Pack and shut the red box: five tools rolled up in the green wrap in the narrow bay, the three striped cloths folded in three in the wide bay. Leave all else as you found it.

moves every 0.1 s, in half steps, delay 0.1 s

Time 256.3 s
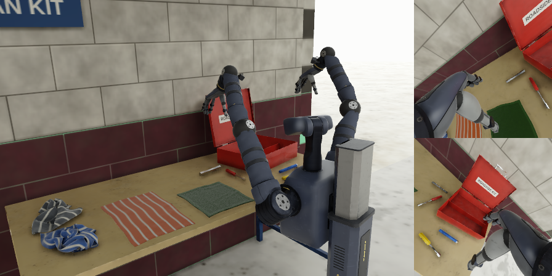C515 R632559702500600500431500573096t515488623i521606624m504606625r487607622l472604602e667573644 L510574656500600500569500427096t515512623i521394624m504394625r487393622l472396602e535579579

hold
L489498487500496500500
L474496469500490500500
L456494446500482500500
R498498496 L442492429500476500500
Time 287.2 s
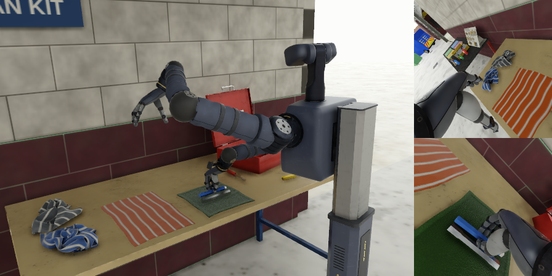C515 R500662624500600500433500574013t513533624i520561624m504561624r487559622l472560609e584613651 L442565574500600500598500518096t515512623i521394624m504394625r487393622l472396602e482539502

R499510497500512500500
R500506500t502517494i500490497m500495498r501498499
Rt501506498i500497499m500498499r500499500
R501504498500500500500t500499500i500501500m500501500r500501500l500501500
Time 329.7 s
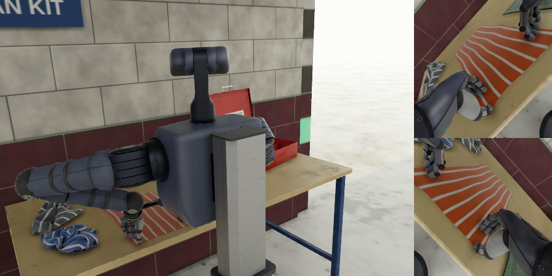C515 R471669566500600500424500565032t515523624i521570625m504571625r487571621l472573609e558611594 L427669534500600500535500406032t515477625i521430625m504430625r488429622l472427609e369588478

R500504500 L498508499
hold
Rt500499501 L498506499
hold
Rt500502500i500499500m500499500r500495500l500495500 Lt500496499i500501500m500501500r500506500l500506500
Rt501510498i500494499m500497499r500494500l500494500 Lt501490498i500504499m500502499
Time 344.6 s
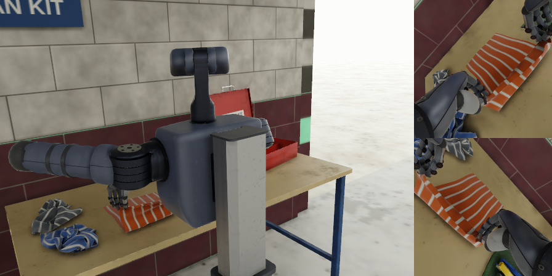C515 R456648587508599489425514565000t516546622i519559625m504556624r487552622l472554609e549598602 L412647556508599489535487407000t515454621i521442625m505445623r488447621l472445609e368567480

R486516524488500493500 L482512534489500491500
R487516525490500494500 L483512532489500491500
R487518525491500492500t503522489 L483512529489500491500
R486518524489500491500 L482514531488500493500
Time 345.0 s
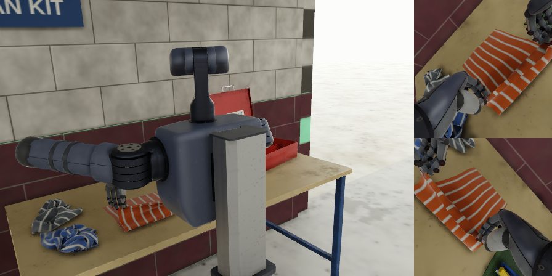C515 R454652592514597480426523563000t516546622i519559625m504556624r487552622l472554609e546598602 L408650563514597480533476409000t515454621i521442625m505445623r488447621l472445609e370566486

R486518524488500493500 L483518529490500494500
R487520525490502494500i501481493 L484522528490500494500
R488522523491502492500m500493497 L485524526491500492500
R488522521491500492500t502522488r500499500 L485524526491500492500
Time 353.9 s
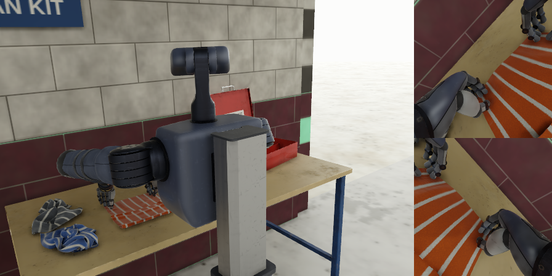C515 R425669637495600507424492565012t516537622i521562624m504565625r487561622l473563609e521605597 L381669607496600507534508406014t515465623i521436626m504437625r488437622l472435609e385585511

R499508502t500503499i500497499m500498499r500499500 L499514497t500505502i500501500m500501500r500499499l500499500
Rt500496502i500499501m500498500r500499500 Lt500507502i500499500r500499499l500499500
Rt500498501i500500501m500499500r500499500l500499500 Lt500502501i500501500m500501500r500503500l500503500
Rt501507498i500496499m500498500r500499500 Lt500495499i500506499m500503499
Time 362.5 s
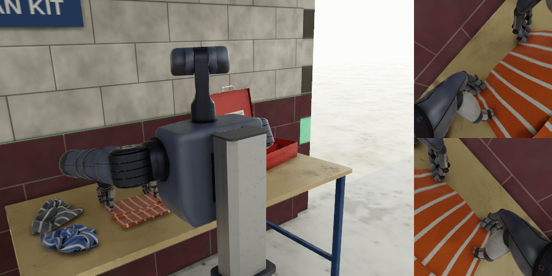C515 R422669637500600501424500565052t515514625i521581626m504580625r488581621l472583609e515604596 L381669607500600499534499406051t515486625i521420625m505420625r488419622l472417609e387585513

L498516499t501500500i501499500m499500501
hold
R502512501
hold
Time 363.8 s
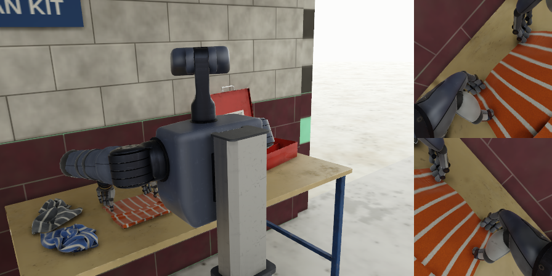C515 R422669637500600501424500565052t515513624i521580625m504580625r488581621l472583609e514604596 L381669607500600500535500406052t515486625i521420625m504420625r488419622l472417609e387585513

R500516500498500499500m500501501 Lt500500499m500499501
R499516502i500499500 L498520499
hold
L499520497m500498501
Rt500503500i500498500m500499500r500494500l500494500 Lt500497501i500501500m500501500r500507500l500507500
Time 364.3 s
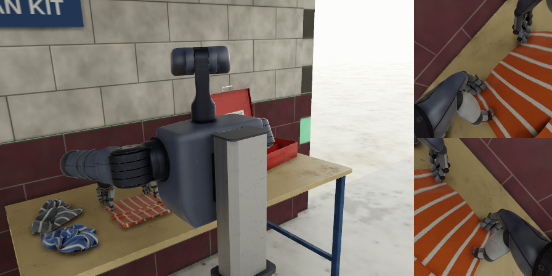C515 R422669637500600501424499565052t515513625i521580625m504580625r488581621l472583609e514604596 L381669607499600501535501406051t515487624i521421626m504420625r488419622l472417609e387585513

Rt500509499i500495500m500498500 Lt500493500i500504499
Rt501515498i500493499m500496499 L499522497494500499500t500488499i500506499m500503499
Rt501514498i500493499m500495499r500497500l500497500 Li500506499l500502500
R502516501t501511498i500493499m500495499r500496500l500496500 L499520497t501487498i500508499m500505499r500502500l500502500
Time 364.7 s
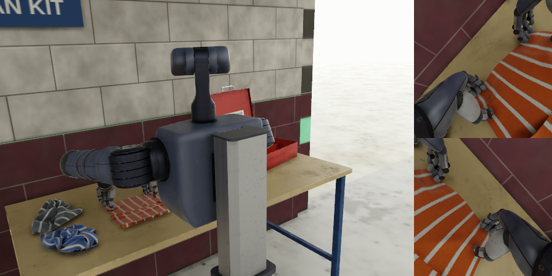C515 R422669637500600500424500565041t515521624i521576625m504578625r488575622l472577609e514604596 L381669607500600500535500406044t515482624i521423625m504422625r488426622l472424609e387585513

R502516501t500503500i500496500m500496500r500495500l500495500 Lt501492499m500504500r500503500l500503500
Rm500497501r500495500l500496500 L500520496t501493499i500507500m500504500r500504500l500504500
Rt499497501l500497500 Lt500498501m500503501r500504500l500504500
R502518501t500498501i500498501m500498501r500497500l500497500 L500520496t500498500i500504500m500503500r500504500l500504500
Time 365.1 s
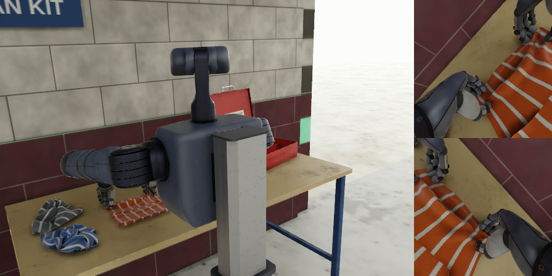C515 R422669638499600501424499565027t516529623i521571624m504573624r488570622l472572609e515604596 L381670607500600500535500406026t516470622i521430624m504427624r488429622l472427609e387586513

Rt500497501 Lt500501501m500502501r500504500l500503500
R503518499t500502500i500496500m500498500r500498500l501498500 L499522495t499500500i500503500m500502500r500504500l500503500
Rm500498500r500498500l501498500 Lt500501501i500502501m500501501
Rt500507499i500495499m500496500r500498500l500498500 Lt500497499i500504500m500502500l501502500
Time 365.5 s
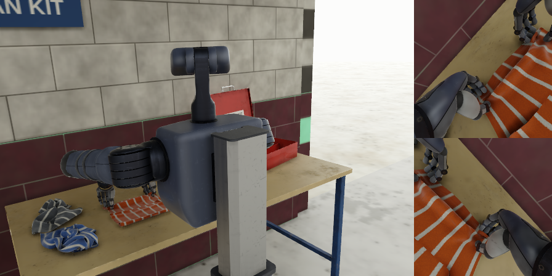C515 R422669638499600501424499565026t515529623i521569625m504570625r488567621l472569609e515604596 L381670607500600500535500406021t516468623i521433624m504431624r488434622l472432609e387586513

Rt501507499i500495499r500498500l500498500 Lt500495499i500505500m500502500r500501500l501502500
Rt501512496i499492498m500495499r500498500l500498500 Lt501489497i499508499m500504500r500502500l500502500
Rt501510497i499493499r500497500l500497500 L499522495t501490497m500504500l500502500
Rt501510497i499493499m500496500 L499522495t501487496i499508499m500505500r500503500l500503500
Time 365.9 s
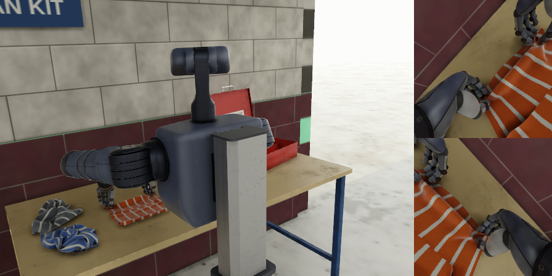C515 R422670637499600501424499565012t516537621i521563624m504565624r488564621l472566609e514604596 L381670607500600500534500406012t516463621i521438624m504435624r488436622l473434609e387586513

R505516503i500495499r500498500l500498500 Lt500492498i500506499r500503500l500503500
Rt501509497i500493498m500496500r500497500l500497500 L497522493t501493498i500507499m500503500r500503500l500503500
R505518503r500497500l500497500 Lm500503500r500503500l500503500
Rt501512495i499491497m500496499r500497500l500497500 Lt500492497i500508498m500504499r500503500l500503500
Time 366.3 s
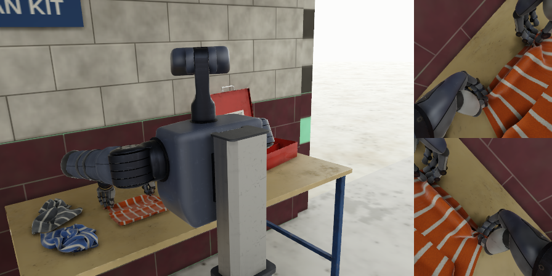C515 R421670637499600501424499565001t517544620i521559623m504561623r488561622l472563609e514604596 L381670607500600500534500406001t517456620i521441624m504439623r488440622l472438609e388586513

Rm500496499 Lr500503500l500503500
Rt501515494i499488497m500495499 Lt501487495i499511497m500504499
Rt501515493m500495499r500499500l500499500 Lm500504499
Rt502516492i500487496m500494498r500498500l500498500 Lt501484492i499513495m500506498r500502500l500501500
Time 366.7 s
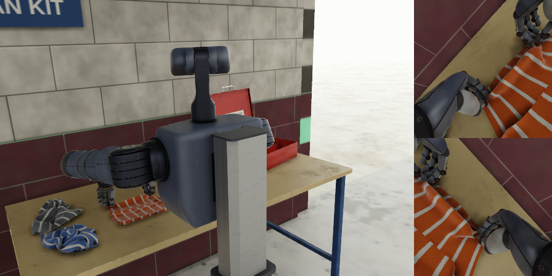C515 R421670637499600501424499565000t517544620i520559624m504560624r488558621l472560609e514604596 L381670607500600500534500406000t517456621i521442624m504442624r488443622l472441609e388586513

Rt502518492i500486495m500493498r500498500l500498500 Lt502482492i499515495l500502500
Rr500498500 L497522493t502482491m500506498
Ri499486495l500499500 Lr500501499
Rt501519491i499485495m501493498r500498500l500498500 Lt502481491i500516494m501507498r500502500l500502500
hold
R505518503 Lt502480491i499516494
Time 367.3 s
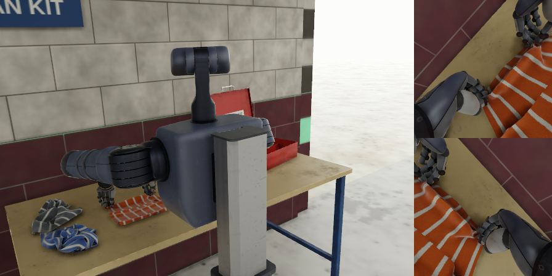C515 R421669637499600501424499565000t517544621i521559624m504559624r488555622l472557609e514604596 L381669607500600500534500406000t517456621i521442625m504443624r488446622l472444609e387586513

Rt501520490i499484494m500492497r500499500 Lt501480490m500507497r500501500
Rl500499500 Li498517494l500501500
Rr500499500 L496524495r500501500
Rt501521490 Lt502479490m501507497
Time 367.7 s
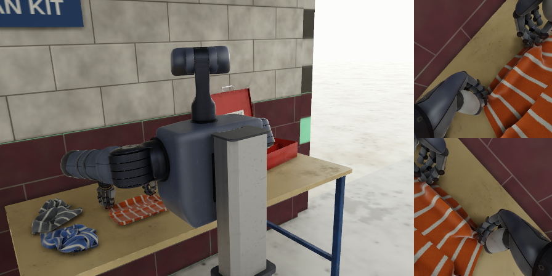C515 R422669637499600501424499565000t517544621i522559625m504558625r488554622l472555609e515604596 L382669607500600500534500406000t517456621i521442625m504444624r488448622l472446609e387586513

Li499517493r500501500l501501500
Li499518493m501508497
R505516503i498483494m500492497r500499500 L495520492t502478489
R506508501l501499500 L495512492r500501500
R507496500 L496502491l500501500
R510484499499502495500t502522489i498482493m501491496r500499500l500499500 L497490489
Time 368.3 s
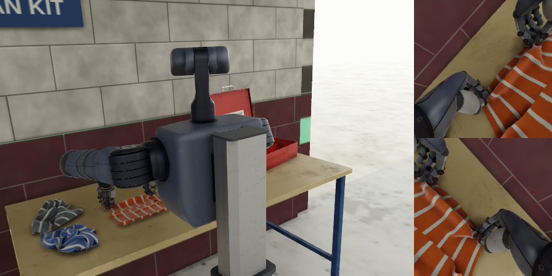C515 R422669637499600500424499565000t517544622i521559625m504557625r488553622l472555609e515604596 L382669607500600499534499406000t516456622i520442626m504444625r488449622l473447609e387585513

R512474495l500499500 L500478488499498502500
R512468491502500501500t502523489r500499500 L503470488m500508496
R514472488505500503500 L506470485505500503500i500519492
R515476486507500504500 L508474482507500504500t503479489r500501500
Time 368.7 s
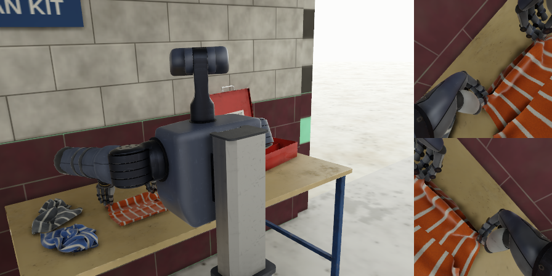C515 R424663635500600501425500566000t516544622i519559626m504556625r488552622l473554609e519602598 L382664605499600499535500406000t516454621i520442626m504445625r488449622l473448609e384582510

R517478482509500505500i501481493 L510476480506500506500
R517478482509500505500l500499500 L510478480508500507500m501507497
R518480481509500505500r500499500 L511480478509500505500e482482475
R519482479508500507500 L512482477509500505500l500501500e481488473
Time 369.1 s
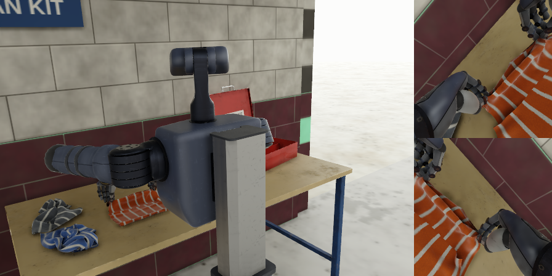C515 R427658632496600507425493565000t517544622i520559626m505556625r488551622l472553609e526602600 L384659601495600506535507406000t515453621i522444626m504446625r488450622l473448609e380578505

R520486477509500508500t502524488m500491496e535502504 L513486475509500508500e482500471
R522492476510500506500i499481492 L516490472511500509500e484508472
R519492476510500506500 L515492474509500508500
R518496478509500505500 L513496475508500507500
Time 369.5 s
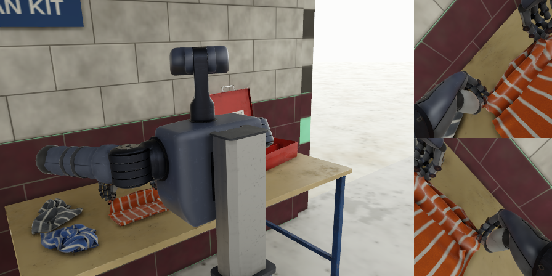C515 R431655627491599514425484564000t517544622i520559626m504556625r488551622l472553609e534602600 L388656596490599513534516407000t515453621i523444626m504445625r488450622l473449609e376577499

R515496483509500505500 L510494480509500505500t504480490
R512496488 L506496485507498504500
R508498495503500502500 L503500490
Lm501508496
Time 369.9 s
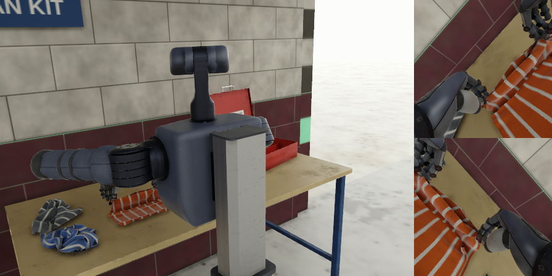C515 R433654623487597519426478563000t516544622i519559626m504556625r488551622l472553609e538604600 L390654593486597519534522409000t515453621i523444626m504445625r488450622l473449609e374579494

R503502502 Lr500501500
Lt504480489
R502502501
Li497518492
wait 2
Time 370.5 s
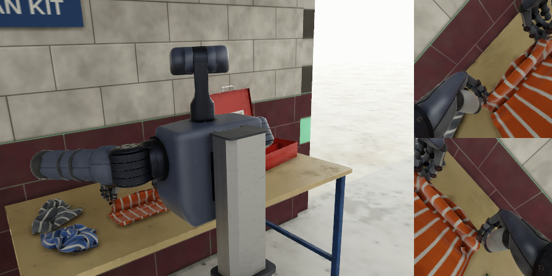C515 R434654623487597520426477563000t516544622i519559626m504556625r488551622l472553609e539605599 L390655592486597519534522409000t515453621i521443626m504446625r488451622l473449609e374579494

hold
Li499519492
hold
hold
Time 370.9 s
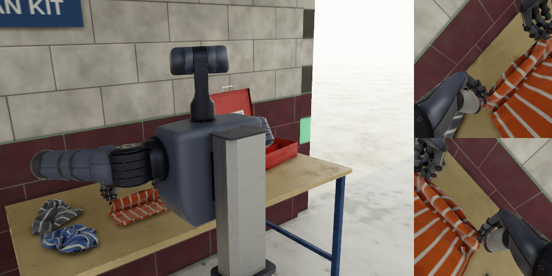C515 R434654623487597520426477563000t516544622i519559626m504556625r488551622l472553609e539605599 L390655592486597519534522409000t515453621i522443626m505446625r488451622l473449609e374579494

L498500499t503479489m500508496
hold
hold
Ll500501500
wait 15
R506504494503502502500 L504504493502500504500
R510506487507502504500 L509506485506502506500
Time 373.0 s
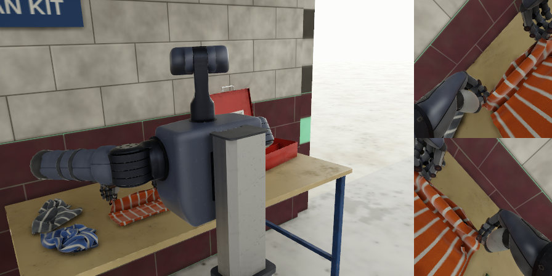C515 R434654623487597520426477563000t516544622i519559626m504556625r488551622l472553609e539605599 L390655592486597519534522409000t516451621i523443626m504446625r488451622l472450609e374579494

R514508480509500505500 L515508479510502506500
R517508475511500509500 L517508475514500508500
R518510474513500510500 L520510475513500510500
R515512474511500509500 L519512476513500510500e497526482
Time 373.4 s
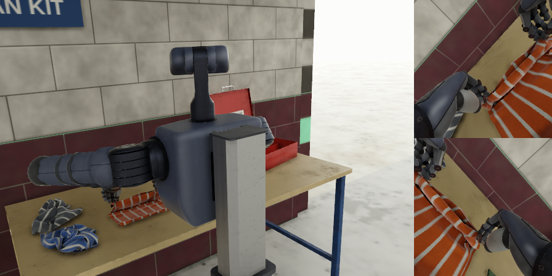C515 R436655619483595526427470562000t516544622i519559626m504556625r488551622l472553609e543608598 L393656589482595526532531410000t516451621i523444626m504446625r488451622l472450609e373584490

R513516478511500509500 L518516478514500508500e499526486
R515518479512500507500 L518518478512500507500
R514520480512500507500 L515520479510500506500
R512524479511500509500 L514522480509500508500
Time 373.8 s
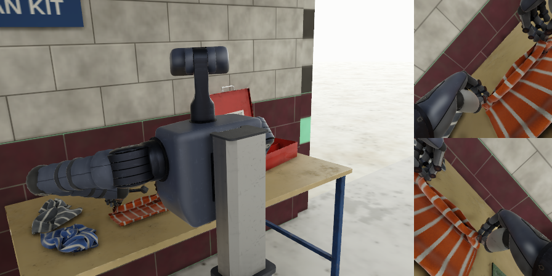C515 R439659615477591534430460559000t516544622i519559626m504556625r488551622l472553609e548614594 L396659584475591535530541414000t516451621i523444626m504446625r488451622l472450609e372590487

R510522483509500508500e511518486 L511522481509500508500
R510518487509500505500 L511520486509500505500
R508514491507500504500 L507514488507500504500
R505512491505500503500 L507508492
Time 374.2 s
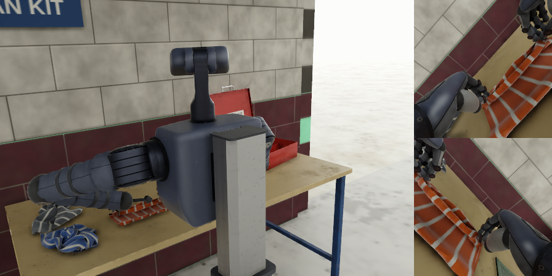C515 R441663611472587541432452555000t516544622i519559626m504556625r488551622l472553609e551618591 L399663580471587541527548417000t516451621i523444626m504446625r488451622l472450609e373596484

L503504495502500501500
hold
R500500500
hold
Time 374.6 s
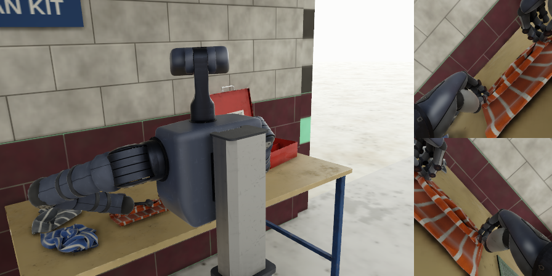C515 R442664610471585543433450554000t516544622i519559626m504556625r488551622l472553609e551619590 L399664579470585543527550418000t516451621i523444626m504446625r488451622l473450609e374598484

Rt502523488 Lt503482490
R501500498495500497500t501513494i501488495m500497498r499505501l499505501 L500500500495500497500t502492495i497511495m500502498r499494500l499494501
R501500498490500494500t499493500i502502499m500508500r500510500l499514501 L501500498490500494500t500512502i498496499m500490500r499488501l498487501
R503500499489500491500t499479502i502512499m500511500r500523501l499519500 L501500498488500493500t499526504i499486500m500483501r500479500l499480500
R503500499489500491500t498476502i501515500m500514500r500517500l501515499 L504502498488500493500t500528504i499484500m500484501r501484500l501485499
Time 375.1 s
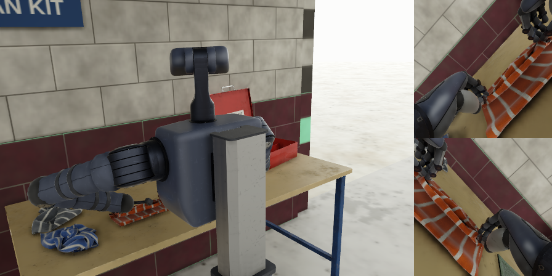C515 R442665610473588540431453556000t517543622i520559625m504558625r487555622l472559610e551619590 L400664579472587539528547416000t515453620i522443625m504443625r487445622l471443610e373597484

R502500497486500492500t499483502i500511501r500510499 L504500498489500491500t500517502r501492499l501491499e494478506
R503500495486500492500t500494500i500504500l501504500 L503500495487500490500i500496500r500495499l501494499
R503498495489500491500t500499500 L503500495486500492500t500501500
R504500493489500491500 L503500495488500493500
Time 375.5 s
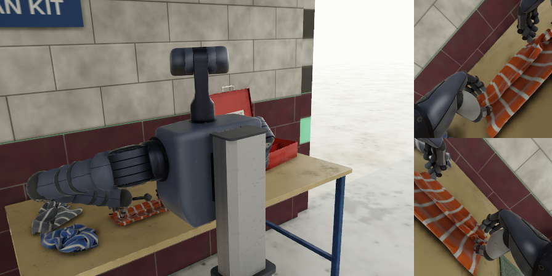C515 R443665609479592531429463560036t515521624i521573626m504572625r487572622l472574609e550616592 L400665578478592531531537412036t515479624i521428625m504428626r488429622l472427609e373593485

R505500491488500493500 L506498494489500491500
R505500491488500493500 L506498494489500491500
R507500492489500491500 L504500493489500491500
R506500494489500491500 L504500493488500493500
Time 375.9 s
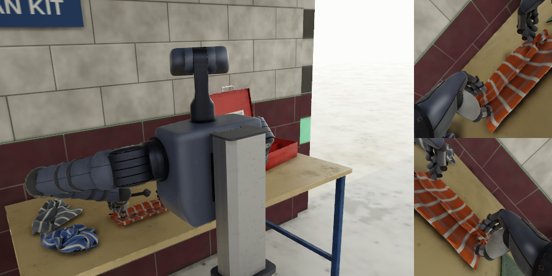C515 R444665607484596523427473563036t515521624i521573625m504572625r487573621l472575609e549614594 L402665576484596523533527409036t515479624i521428626m504427626r488427621l472425609e372590486

R504500493487500490500 L504500493488500493500
R505500491486500492500e494484510 L506500494489500491500
R506498490488500493500 L505500491487500490500
R510498487489500491500 L510500487487500490500
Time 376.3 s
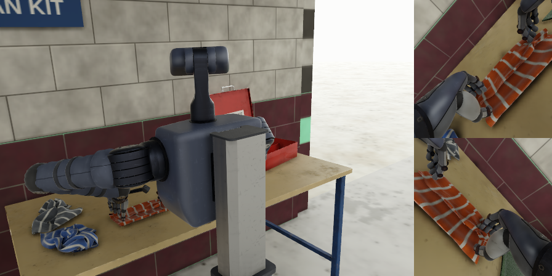C515 R446665605491599514425484565036t515521624i521573625m504572625r487573621l472575609e548611595 L403665575489598514534517408036t515479624i521428626m504427626r488427621l472425609e372587487

R512500484489500491500 L511498486488500493500e499480506
R512500484488500493500 L509498485488500493500e499480506
R512500484488500493500 L511500486489500491500e500486504
R511498486489500491500 L511500486489500491500
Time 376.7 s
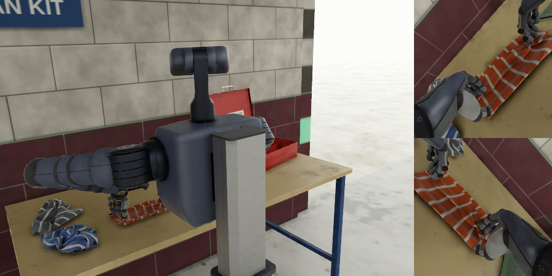C515 R448665601496600505425494566036t515521624i521573625m504572625r487573621l472575609e548610597 L405665571496600505535506406036t515479624i521428626m504427626r488427621l472425609e371583488

R506498490
L502500497
R500500500498500499500
hold
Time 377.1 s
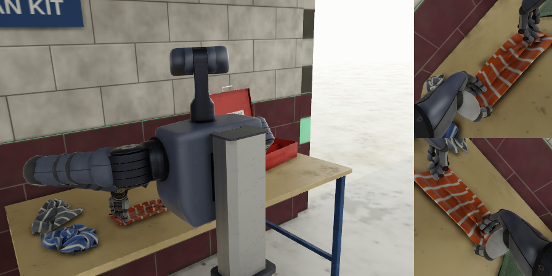C515 R450665599500600501425500566036t515521624i521573625m504572625r487573621l472575609e548609597 L407665569500600500535500406036t515479624i521428626m504427626r488427621l472425609e371581488

hold
hold
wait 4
L494496506492498498500
L487492511482496494500
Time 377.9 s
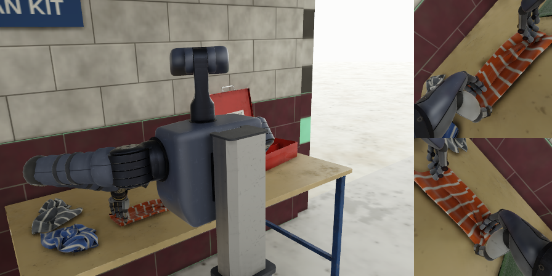C515 R450665599501600500425501566036t515521624i521573625m504572625r487573621l472575609e548609597 L407665569500600500535500406036t515479624i521428626m504427626r488427621l472425609e371581488

L484486516477496491500
L482484519474496489500
L481486521478494489500
L480490523484496493500
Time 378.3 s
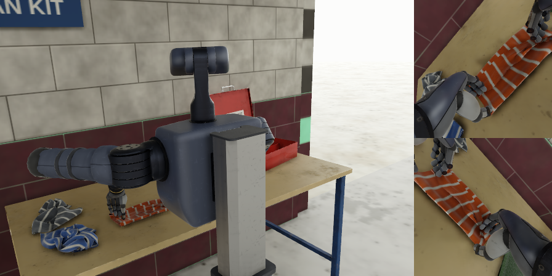C515 R450665599501600500425501566036t515521624i521573625m504572625r487573621l472575609e548609597 L403663572506599484537483409036t515479624i521428626m504427626r488427621l472425609e373576493

L480496523490498497500e512490526
L483500525
L484506523
L487510518
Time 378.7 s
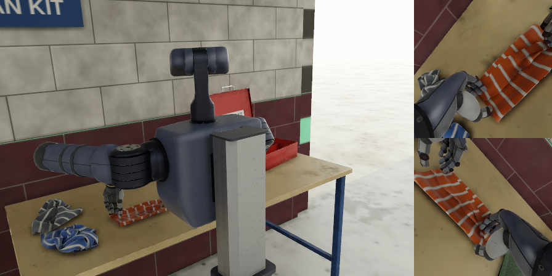C515 R450665599501600500425501566036t515521624i521573625m504572625r487573621l472575609e548609597 L399662577510597477538475411036t515479624i521428626m504427626r488427621l472425609e375574499

L492516509
L498520503
L500518500
L501514498
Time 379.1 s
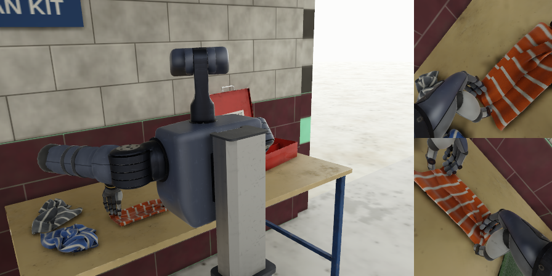C515 R450665599501600500425501566036t515521624i521573625m504572625r487573621l472575609e548609597 L398665579510597477538475411036t515479624i521428626m504427626r488427621l472425609e377576500

L500508500
hold
hold
hold
L504500493
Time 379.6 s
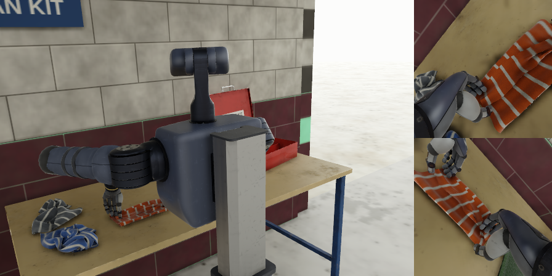C515 R450665599501600500425501566036t515521624i521573625m504572625r487573621l472575609e548609597 L398667579510597477538475411036t515479624i521428626m504427625r488427621l472425609e377578501

L507500488m501500500
L509500485
L509500485
L510500487
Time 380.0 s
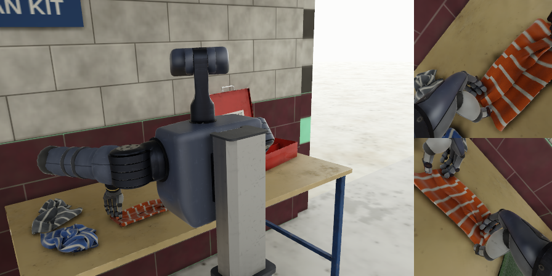C515 R450665599501600500425501566036t515521624i521573625m504572625r487573621l472575609e548609597 L399667577510597477538475411036t515479624i521428626m504427625r488427621l472425609e376577499

L510500487
L510500487m499500500
L508500486
L511500486
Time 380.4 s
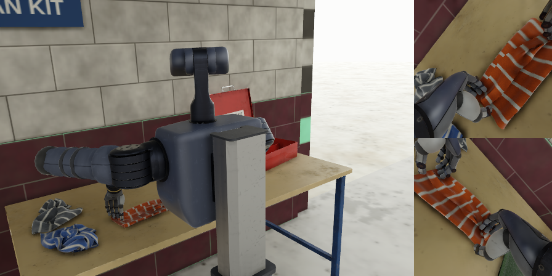C515 R450665599501600500425501566036t515521624i521573625m504572625r487573621l472575609e548609597 L401667575509597477538475411036t515479624i521428626m504427625r488427621l472425609e375577498

L511500486e498492496
L510500487
L509500489
L505500491
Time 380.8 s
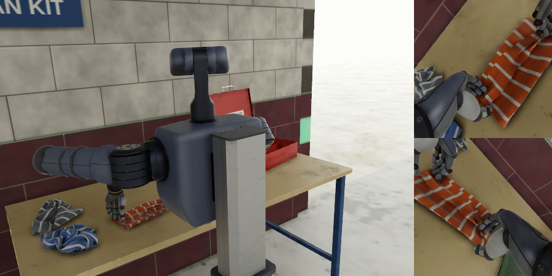C515 R450665599501600500425501566036t515521624i521573625m504572625r487573621l472575609e548609597 L403667572509597477538475411036t515479624i521428626m504427625r488427621l472425609e375576497

hold
hold
L500500500
Rt500503500i500497500m500497500r500497500l500497500 Lt500497500i500503500m500503500r500503500l500503500
R500498500t500506499i500498500m500499500r500495500l500495500 L500492500t500495499i500504499m500502499r500507500l500507500
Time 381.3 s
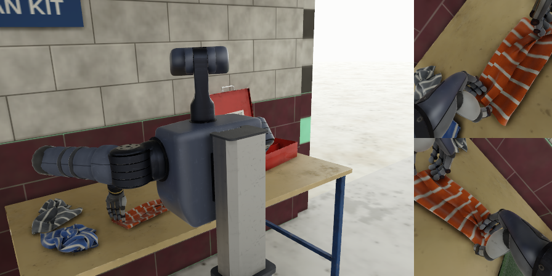C515 R450665599501600500425501566036t515521624i521573625m504572625r487572621l472575609e548609597 L404667571510597477538475411036t515479624i521428626m504428625r488427621l472425609e374576496

R500494500t500503500i500498500m500498500r500498500l500498500 L501484498t500498500i500502500m500502500r500502500l500503500
R500490500t500506499i500497500r500496500l500496500 L502480497502500501500t500495500i500503500m500502500r500505500l500505500
R501488498t501512498i500494499m500497500 L508480495503498502500t500501500i500499500m500501500r500499500l500498500
R499488497t500500501i500499500m501500500l500497500 L514486488508494502500t500501500i500499500
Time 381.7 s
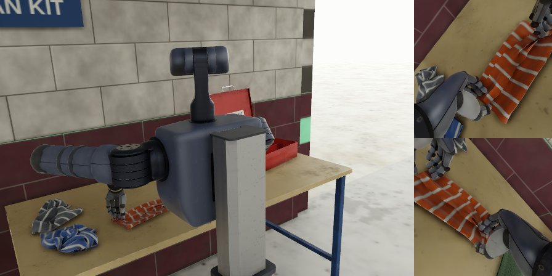C515 R450664599501600500425501566027t515528623i521569625m504570625r487567621l472570609e548608597 L404664570509597478539476411027t515474624i521432625m504431625r488433621l472431609e374575495

R499492495t500504500i500497500m500498500r500497500l500497500 L520496482511492504500
R498496492500496500500t499493502i500502501m500500501r500503500l500502500 L525500478512492507500r500499500
R499498490502494501500 L525500478514492508500
R499500490502494501500 L526500480515490506500
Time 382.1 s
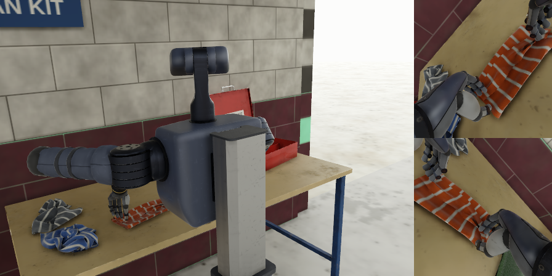C515 R449662598501600500424500564024t515528624i521567625m504568626r487567621l472569609e548608598 L408662566506599486545485412030t515475624i521430625m504431625r488431621l472428609e372576493

R497504489500494500500t500498500 L526502480513490505500e499514495
R495504488 L523502481510492506500e500508500
R497502489499496502500 L519502483510494506500
R500500493499496502500 L514502488509496505500
